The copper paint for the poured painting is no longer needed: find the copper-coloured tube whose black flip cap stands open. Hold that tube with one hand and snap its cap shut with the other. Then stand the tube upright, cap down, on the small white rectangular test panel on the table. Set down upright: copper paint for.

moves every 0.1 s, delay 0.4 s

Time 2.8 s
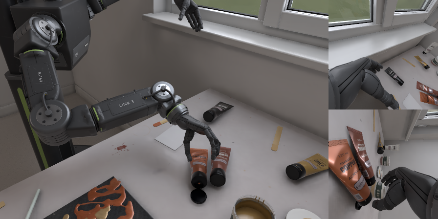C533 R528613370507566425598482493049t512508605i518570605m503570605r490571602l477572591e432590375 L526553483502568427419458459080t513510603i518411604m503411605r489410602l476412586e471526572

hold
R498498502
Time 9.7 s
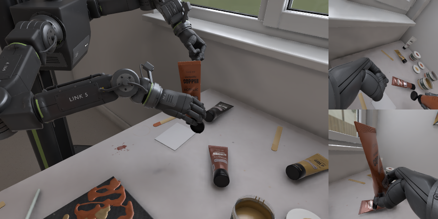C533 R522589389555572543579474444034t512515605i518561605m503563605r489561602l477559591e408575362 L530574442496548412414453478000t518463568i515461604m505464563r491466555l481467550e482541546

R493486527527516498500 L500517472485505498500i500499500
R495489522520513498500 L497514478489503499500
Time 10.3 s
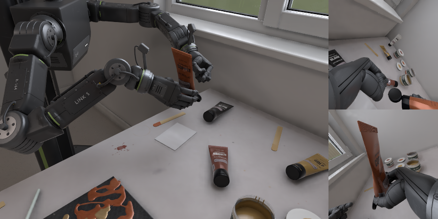C533 R519580403572537559560511421034t512516604i518561605m503563605r489561602l477559591e410596372 L533583425488522403412453500000t518463568i515461604m505464563r491466555l481467550e483557536

hold
Li499499500
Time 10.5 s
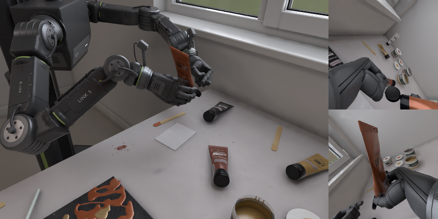C533 R519579405575533558555517418034t512516604i518561605m503563605r489561602l477559591e412600375 L532585422487519403411454503000t518463568i515462604m505464563r491466555l481467550e483561533

hold
hold
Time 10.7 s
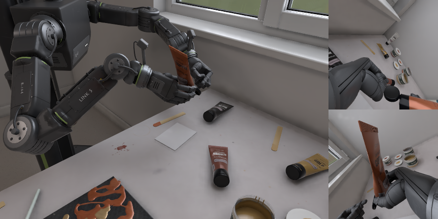C533 R519578406576531557554518418034t512516604i518561605m503563605r489561602l477559591e414601376 L532585422487518403411454503000t518463568i515461604m505464563r491466555l481467550e483562532

hold
L498499502
L498498502
hold
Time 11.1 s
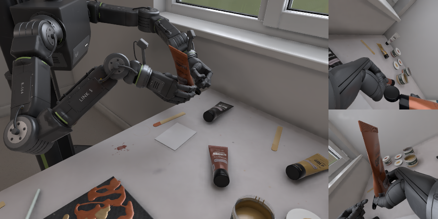C533 R519578406576531557554518418034t512516604i518561605m503563605r489561602l477559591e414601376 L532585422487518403411454503000t518463568i515460604m505464563r491466555l481467550e483562532

L498498502
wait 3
L492504494
L485508487
L478512482
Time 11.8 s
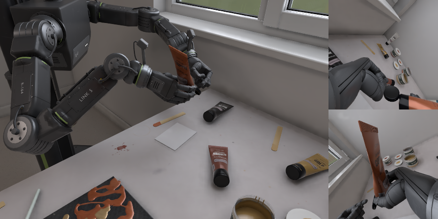C533 R519578406576531557554518418034t512516604i518561605m503563605r489561602l477559591e414601376 L532585422487518403411454503000t518463568i515460604m505464563r491466555l481467550e483562532

L475513481
L475512482
L477509483i500498501
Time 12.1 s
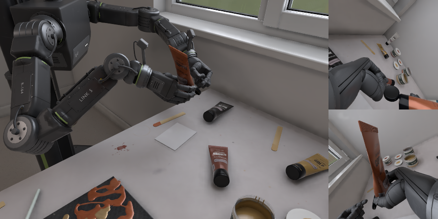C533 R519578406576531557554518418034t512516604i518561605m503563605r489561602l477559591e414601376 L532585422487518403411454503000t518463568i515460604m505464563r491466555l481467550e483562532

L481503485e496508488
L485498488e497502491
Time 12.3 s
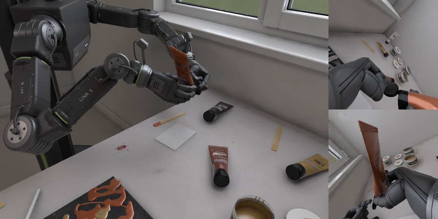C533 R519578406576531557554518418034t512516604i518561605m503563605r489561602l477559591e414601376 L529587419487518403411454503000t518463568i515460604m505464563r491466555l481467550e482564530

L489493491i500502499e499496491
L492491494
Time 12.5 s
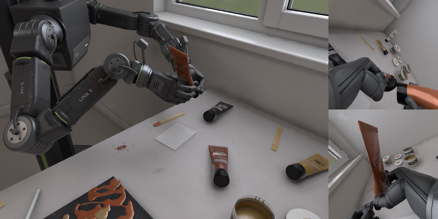C533 R519578406576531557554518418034t512516604i518561605m503563605r489561602l477559591e414601376 L525589416487518403411454503000t518463568i514460604m505464563r491466555l481467550e482567529

hold
L497495499i500501500
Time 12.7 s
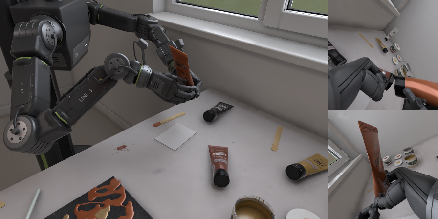C533 R519578406576531557554518418034t512516604i518561605m503563605r489561602l477559591e414601376 L522590413487518403411454503000t518463568i514458605m505464563r491466555l481467550e481569527

Li500497501
R499499501 Li500499501
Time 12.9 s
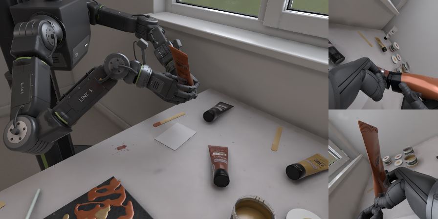C533 R519578406576531557554518418034t512516604i518561605m503563605r489561602l477559591e414601376 L520590411487518403411454503000t518463568i514458605m505464563r491466555l481467550e481569526

Li500502499
hold
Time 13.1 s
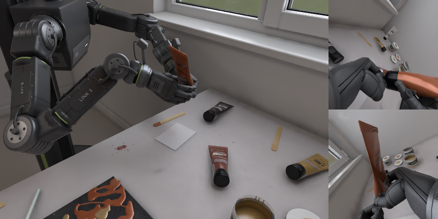C533 R519578406576531557554518418034t512516604i518561605m503563605r489561602l477559591e414601376 L520588410487518403411454503000t518463568i514460604m505464563r491466555l481467550e481568525

L500500502
L504505507i501504499
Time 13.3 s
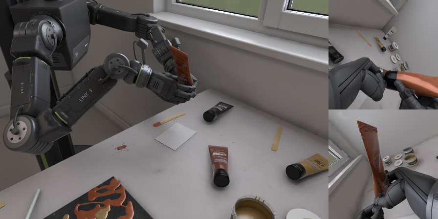C533 R519578406576531557554518418034t512516604i518561605m503563605r489561602l477559591e414601376 L519588410487518403411454503000t518463568i514458605m505464563r491466555l481467550e481568525

R499500502 L509510513
R497503505498499500500 L518509521i501504499
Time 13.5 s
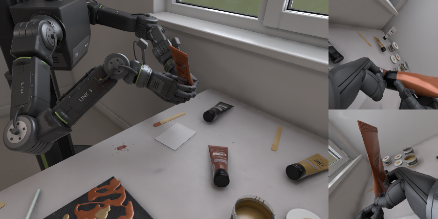C533 R519578406576531557554518418034t512516604i518561605m503563605r489561602l477559591e414601376 L519588410487518403411454503000t518463568i514458605m505464563r491466555l481467550e481568525

R496508509496498501500e497498498 L526503527i500499500
R494515513492495503500 L536491534
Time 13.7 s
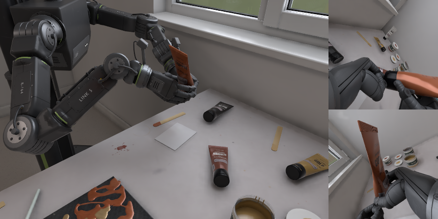C533 R519578406576531557554518418034t512516604i518561605m503563605r489561602l477559591e414601376 L519588410487518403411454503000t518463568i514458605m505464563r491466555l481467550e481568525

R494524515488493505500 L542478538
R493536516483489507500 L545470539e506467515
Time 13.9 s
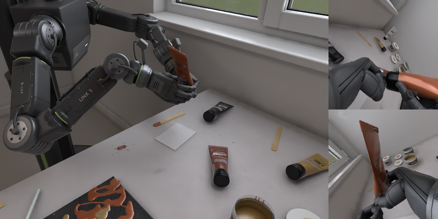C533 R519578406576531557554518418034t512516604i518561605m503563605r489561602l477559591e414601376 L520589411487518403411454504000t518463568i515461604m505464563r491466555l481467550e481568526

R493549517478486509500 L542467537e504476513
R493558517476485509500 L535470531e502488509
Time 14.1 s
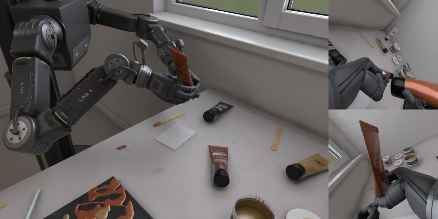C533 R518579407575532557555517418034t512516604i518561605m503563605r489561602l477559591e413601376 L524591415487518403411454503000t518463568i515462604m505464563r491466555l481467550e481568528

R494563516477485509500 L528476525e501498505
R494562514480487508500 L517484516e501501501
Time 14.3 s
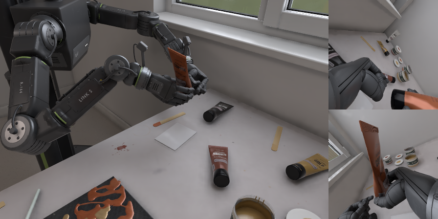C533 R517583409573537558557514419034t512516604i518561605m503563605r489561602l477559591e412600375 L530589420487518403411454503000t518463568i515462604m505464563r491466555l481467550e482564531

R495557510484490507500 Le500502500
R496547508
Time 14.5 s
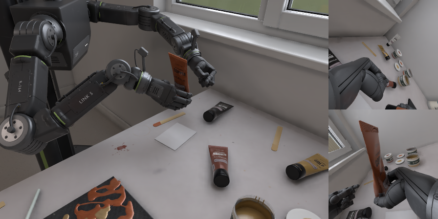C533 R516590412567546558562508422034t512516604i518561605m503563605r489561602l477559591e410599374 L537584426487518403411454503000t518463568i515462604m505464563r491466555l481467550e483559534

R497536505494496503500
R498525504
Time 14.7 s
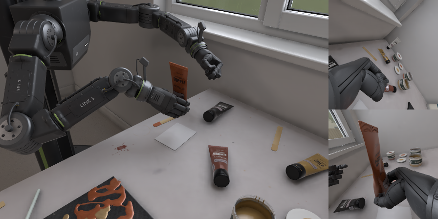C533 R515600414560556557568501427034t512516604i518561605m503563605r489561602l477559591e409598374 L543580430487518403411454503000t518463568i515462604m505464563r491466555l481467550e483558535

R498517502
R498510502500500500500t502527492i499487497r501494498
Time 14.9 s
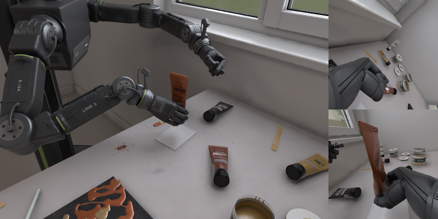C533 R515610416554564554572497431034t512516604i518561605m503563605r489561602l477559591e408599374 L545578432487518403411454503000t518463568i515462604m505464563r491466555l481467550e483558536

hold
hold
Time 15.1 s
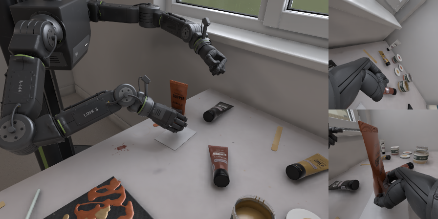C533 R514616416552567553574496433034t512516604i518561605m503563605r489561602l477559591e407600375 L545578432487518403411454503000t518463568i515462604m505464563r491466555l481467550e483558536

hold
Rt500527492r501496499
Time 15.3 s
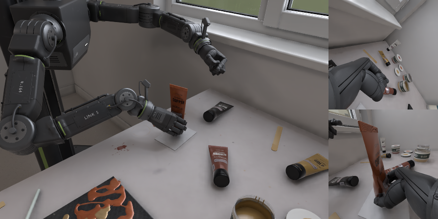C533 R514620417551568553575496434034t512516604i518561605m503563605r489561602l477559591e407602376 L545578432487518403411454503000t518463568i515462604m505464563r491466555l481467550e483559536

hold
hold
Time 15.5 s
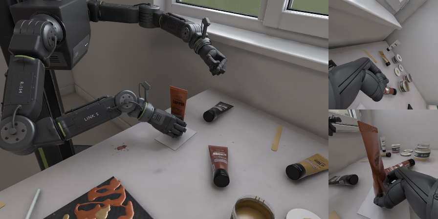C533 R514621417551568553575496434034t513515605i518561605m503563605r490560602l477559591e406602376 L545578432487518403411454503000t518463568i515462604m505464563r491466555l481467550e483559536

R500501501
R500503500500499499500
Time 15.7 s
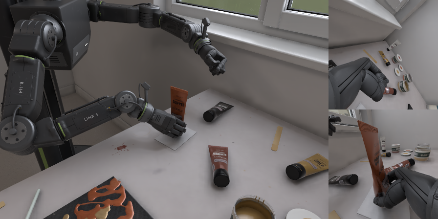C533 R514621417551568553575496434034t513515605i517561605m503563605r490560602l477559591e406602376 L545578432487518403411454503000t518463568i515462604m505464563r491466555l481467550e483559536

R499505500500498499500
R499506500
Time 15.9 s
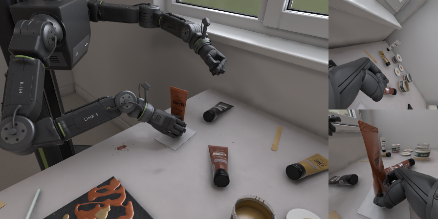C533 R514621417551568553575496433034t513515605i517561605m503563605r490560602l477559591e406602376 L545578432487518403411454503000t518463568i515462604m505464563r491466555l481467550e483559536

R499506501
R499506501
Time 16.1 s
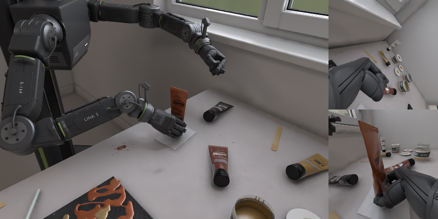C533 R514622417551568553575496433034t513515605i517561605m503563605r490560602l477559591e406602376 L545578432487518403411454503000t518463568i515462604m505464563r491466555l481467550e483559536

R499506501
R499499501
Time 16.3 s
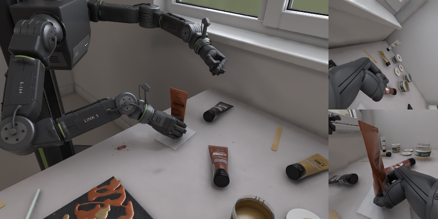C533 R514622417551568553575495434034t513515605i517561605m503563605r490560602l477559591e406603377 L545578432487518403411454503000t518463568i515462604m505464563r491466555l481467550e483559536

R499498501
hold
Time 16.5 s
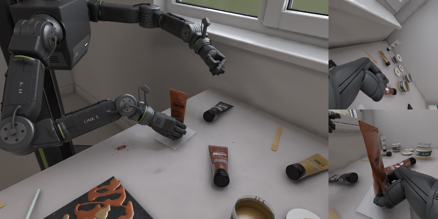C533 R514624417551567554576495435034t513516605i517561605m503563605r490560602l477559591e406603377 L545578432487518403411454503000t518463568i515462604m505464563r491466555l481467550e483559536

hold
Rt498527492r500496499
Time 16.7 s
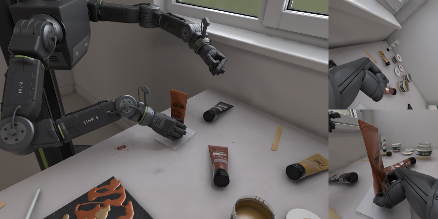C533 R514624417551567554576495435034t514516604i518562605m503563605r490560602l477559591e405603377 L545578432487518403411454503000t518463568i515462604m505464563r491466555l481467550e483559536

hold
Rt498520495i500490498m500493498r500497499
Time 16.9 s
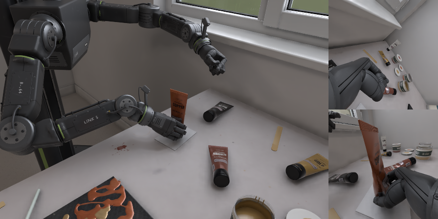C533 R514624417551567554576495435034t514516604i518562605m503563605r490560602l477559591e405603377 L545578432487518403411454503000t518463568i515462604m505464563r491466555l481467550e483559536

Rt500507499i500497499m500497499r500499500
R499499500500501500500t501499500i500501500m500501500r501500500l500501500
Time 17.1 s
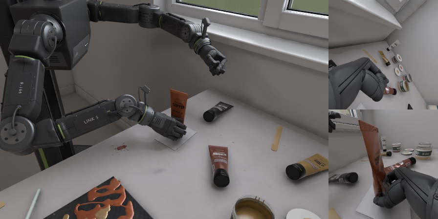C533 R514624417551568554576495435034t514516604i518562605m503563605r490560602l477559591e405603377 L545578432487518403411454503000t518463568i515462604m505464563r491466555l481467550e483559536

Rt501499500i500501500r500501500l500502500
R499499501500502500500t500499500i500502500m500502500r500502500l500503500
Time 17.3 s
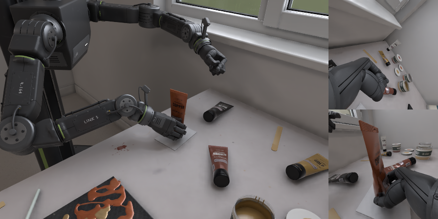C533 R514623417551567554576495435034t513516604i517562605m503563605r490560602l477559591e405603377 L545578432487518403411454503000t518463568i515462604m505464563r491466555l481467550e483559536

Rt500499500i500502500m500503500r500503500l500503500
R499499501500502499500t500494500i500506500m500506500r500507500l500507500
R499499500500502499500t499490500i500511500m500510500r500512500l500512501
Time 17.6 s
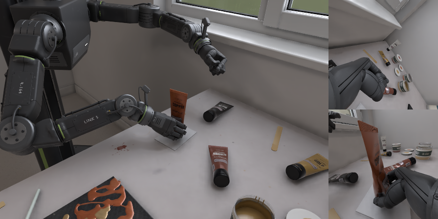C533 R514624417551567554576495435037t514514605i518563605m503564605r490561602l477559591e405603377 L545578432487518403411454503000t518463568i515462604m505464563r491466555l481467550e483559536

R498499500500502500500t499486500i500515500m500514500r500515500l500514499
R496496498t499485500i500514501m500516500r500516500l500516495
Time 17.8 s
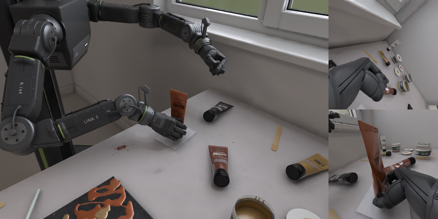C533 R514624417551567553575495434039t514513605i518564605m503565605r490562602l477561592e405603377 L545578432487518403411454503000t518463568i515462604m505464563r491466555l481467550e483559536

R493492495t500485499i500512500m500515500r500514500
R488486490t500491498i500507499
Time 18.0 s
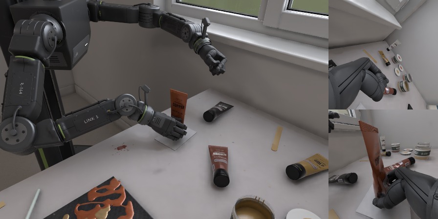C533 R514623417552567553574495433042t514512605i518566605m503567605r490564602l477563592e405604378 L545578432487518403411454503000t518463568i515462604m505464563r491466555l481467550e483559536

R483479486i500505499r500506500l499505497
R473470483r500504500l499505497
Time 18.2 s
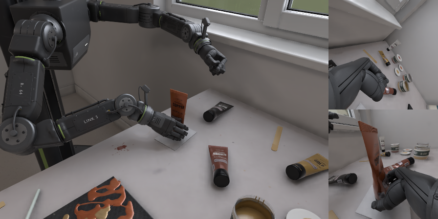C533 R514623417553567552574495432059t513504605i518575605m503575606r490574602l477574592e405604378 L545578432487518403411454503000t518463568i515462604m505464563r491466555l481467550e483559536

R463462482l499505497
R454457485l499505497
